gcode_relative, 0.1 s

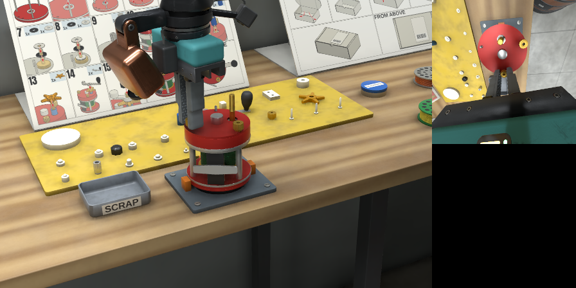R 597 338 120, 0 0 -100, -98 17 0, 14. Base. Camera -63 898 515, 66 -60 -45, -69 -73 -3

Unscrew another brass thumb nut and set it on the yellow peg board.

G91 G1 X-0.4 Y1.0 Z0.1 A0.0 B0.1 C11.8 S8.8
